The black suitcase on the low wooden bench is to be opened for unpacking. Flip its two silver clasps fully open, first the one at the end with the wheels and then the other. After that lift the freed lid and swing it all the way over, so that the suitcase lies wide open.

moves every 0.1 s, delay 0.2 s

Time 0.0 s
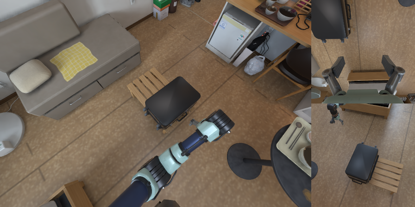C568 R559666275500600500566500425096e500629231

hold
B503499503
B509495512
B518491524
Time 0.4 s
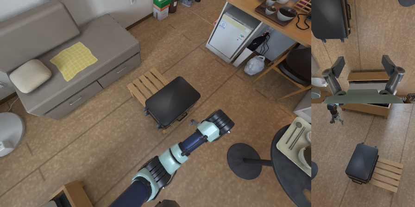C569 R559666275500600500566500425096e500629231

B528487536
B537483547
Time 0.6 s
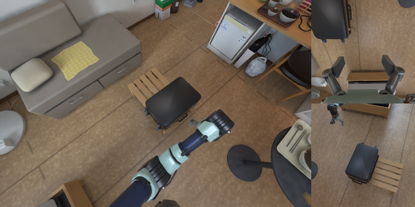C569 R559666275500600500566500425096e500629231

B544480557
B550477565
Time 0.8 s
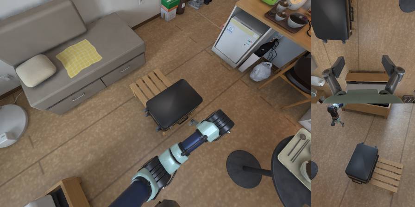C569 R559666275500600500566500425096e500629231

B555476571
B558475575
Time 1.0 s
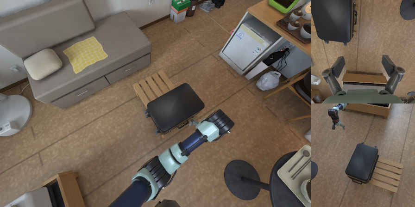C569 R559666275500600500566500425096e500629231

B558475575
B559474576
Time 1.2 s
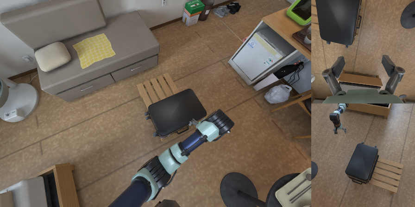C568 R559666275500600500566500425096e497629229

B559474576
B555476571
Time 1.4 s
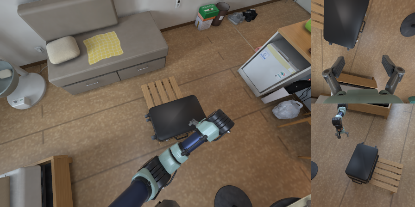C569 R559666275500600500566500425096e500629231

B551478566
B545480558
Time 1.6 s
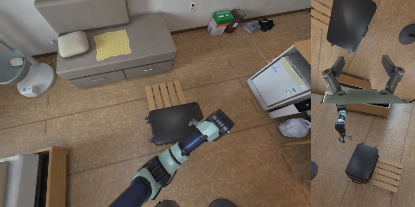C568 R559666275500600500566500425096e500629231

B538483549
B530486540
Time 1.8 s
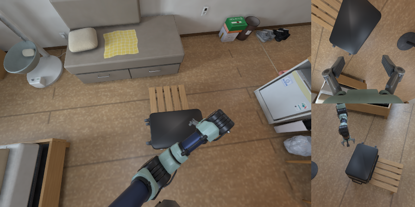C568 R559666275500600500566500425096e500629231

B521490529
B512494516
